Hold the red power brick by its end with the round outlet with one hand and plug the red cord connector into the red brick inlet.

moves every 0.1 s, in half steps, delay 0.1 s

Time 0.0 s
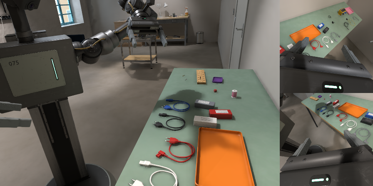C525 R416563363566549557565500424110e313556333 L508535427521558421406488467110e508516537

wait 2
R500502500e498498502 L500502500e506500499
Re496492502 Le513500495
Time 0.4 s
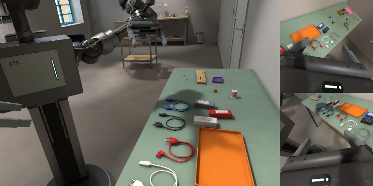C525 R416563363566549557565500424110e313556333 L508535427521558421406488467110e508516537

Re494488503 Le517498494
Re494488503 Le517498494
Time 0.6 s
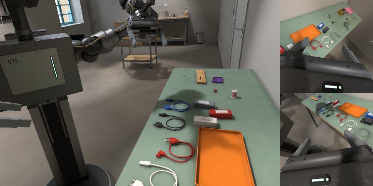C525 R416563363566549557565500424110e313555333 L508535427520558421406488467110e509516537

Re496488503 Le517498492
R500500500e496488503 L498500500e515500492
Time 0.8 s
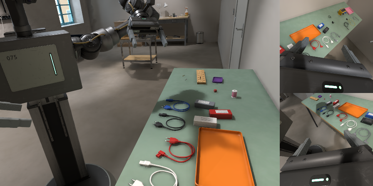C525 R416563363566549557565500424110e313554333 L508535427520558421406488467110e510515536

R500498500 L500498500e509498493
hold
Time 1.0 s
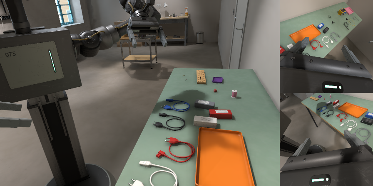C525 R416563363566549557565500424110e312553334 L508535427520558421406488467110e512515536

hold
hold
hold
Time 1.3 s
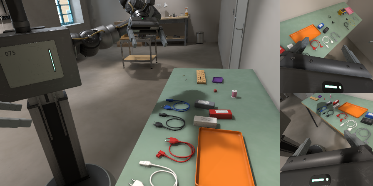C525 R416563363566549557565500424110e312552334 L508535427521558421406488467110e513515535

hold
R510496503504504500460 L507514491500506498460
R521492507508508503460 L518530482502512498460
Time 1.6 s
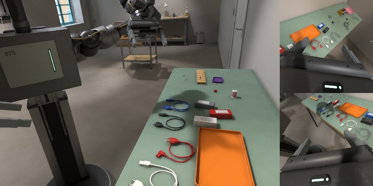C525 R416563363566549557565500424110e312552334 L508535427521558421406488467110e513515535

R537490510510514503460 L532550472504518498460e532568472
R549486512514518504460 L543562463504522497460e520554484
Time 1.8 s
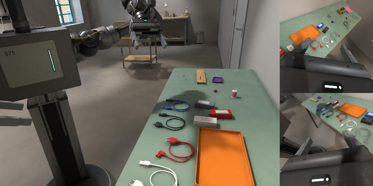C525 R417563364567548556563502422093e313553334 L509538425518559421405490471092e515521533

R554484517515522506460 L546572455505526495460e511532491
R554482519517524506470 L548578453505528493469e510522487
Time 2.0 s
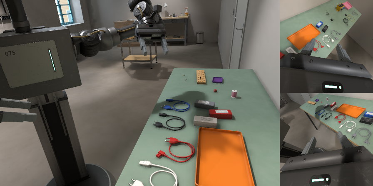C525 R422561365570546554558507419064e316554334 L513544421512560421403491478063e518526531

R556482517518524504500 L548582453507530493500
R559484515518524504500 L548584453507530493500
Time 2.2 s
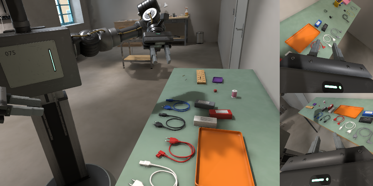C525 R428559367573545551551513415035e321554334 L518552417506561421401493488034e519529529

R559484515517524506500 L544584453509532493500
R558482517517524506500 L536584454513532491500
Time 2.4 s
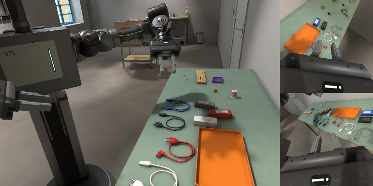C525 R434558368577543547544519412034e325556334 L523560412499563423400496498032e521534525

R558480517518524504500 L519580458515530490500e527570407
R557482515518524504500 L504574462518528488500e518550414
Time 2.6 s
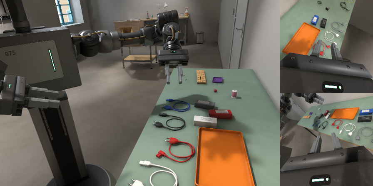C525 R440556370579542544536526410034e330556335 L527569407491566426401498510032e525542516

R555482515518524504500 L494568467522528488500e514528417
R554482517517524506500 L487564472524526487500e512514419
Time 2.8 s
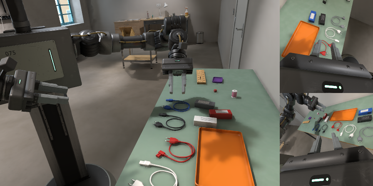C525 R446554372582541540528532409034e336555335 L528577403487571431402501520032e527548507

R556484517517524506500 L481558476526524487500e509498423
R557484515517524506500 L474554479526524487500e507490426
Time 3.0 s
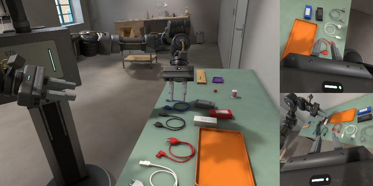C525 R450553373584540536521537409034e341555337 L527582401484575436404502528032e528549499

R557484515518524504500 L470550480526522485500e505484426
R555482515518524504500 L468548482526522485500e501484428
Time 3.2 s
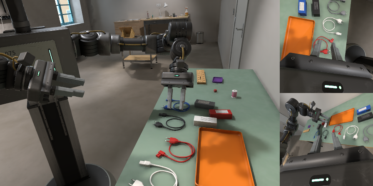C525 R458551375586540531511544411034e347553338 L524589398482583447408504538032e529549491

R554482517517524506500 L464546484526522485500e499478425
R554484517517524506500 L464548484528520485500e495472423
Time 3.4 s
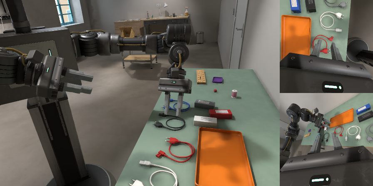C525 R463549376588540526503550413034e353552340 L521594396482588456411505546032e529547484

R556486517517524506500 L463548486528520485500e491470422
R555484515518524504500 L463548486528520485500e488468416
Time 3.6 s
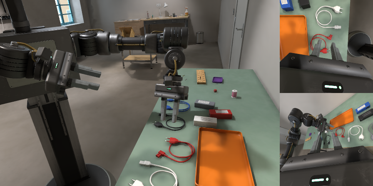C525 R469548378589541521494555417034e359550342 L517599394484593466415505553032e529544476

R555482515518524504500 L464552484526522485500e484474414
R552484516517524506500 L466556484526522485500e478480411
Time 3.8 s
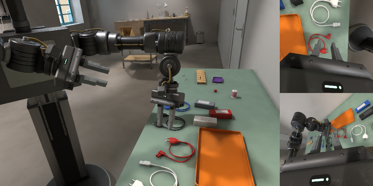C525 R475546380590541516487560421034e365548345 L514604393487596477419503559032e528541468

R549484514515522506500 L473560487522516486500
R543488513512520503500 L481560492515510492500e482488446
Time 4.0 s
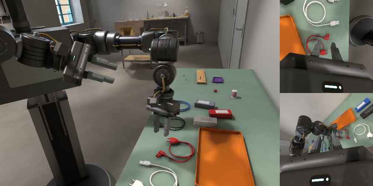C525 R480545381590542512479565427034e370545348 L510610391490599486424502566032e526539459

R529492510508514503500 L488552497506506497500e489486473
R519494506506508503500 L494536497e495488487
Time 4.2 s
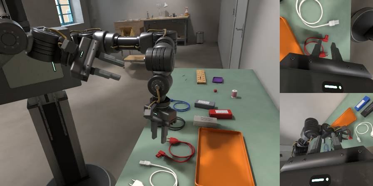C525 R485543382590543507473568432034e375542351 L508617390493600493427500568032e523539453

R508496503504504500500 L498520500e500498498
hold
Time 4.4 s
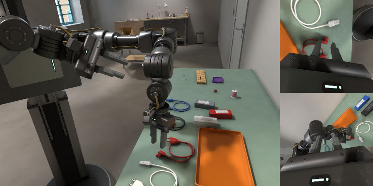C525 R487543383590544505470569434034e377541353 L508621390494600494428500570032e523537451

R500500500
hold
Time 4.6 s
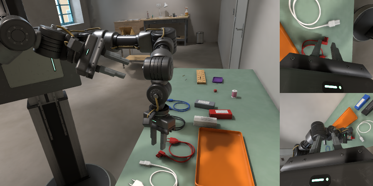C525 R487543384590544505470570435034e378541353 L508622390494600493428500570032e523537451

hold
L498512500e498498496
